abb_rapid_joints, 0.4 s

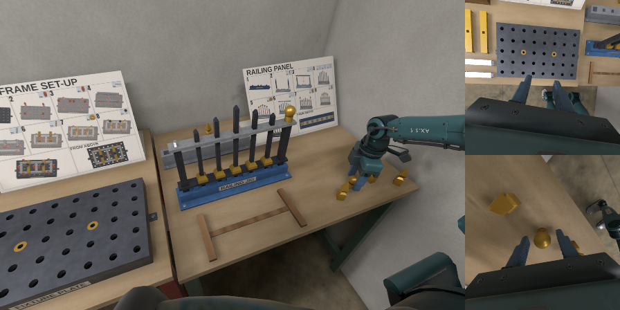R joints 89 73 -124 70 -77 58 113, 408 -570 32, 0 0 -100, -86 50 0, 54. L joints 138 71 -117 130 -81 82 47, 386 268 332, 34 -6 -94, -17 -99 0, 43. Torso joints 414. Base. Head -21 42. Camera 108 -30 568, 69 -26 -67, -35 -94 0
T_ROB_R: MoveAbsJ [89.2,73.0,-123.7,70.0,-77.1,58.0,113.5], vmax, fine, tool0;
T_ROB_R: g_MoveTo 53.9;
T_ROB_L: MoveAbsJ [138.2,71.4,-116.9,129.9,-81.3,81.8,46.7], vmax, fine, tool0;
T_ROB_L: g_MoveTo 42.7;
Set_torso [413.8];
Set_base [0.0,0.0,0.0];
Set_head [-20.7,42.0];

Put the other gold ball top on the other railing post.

T_ROB_R: MoveAbsJ [87.5,72.1,-123.7,69.0,-76.3,56.4,113.1], vmax, fine, tool0;
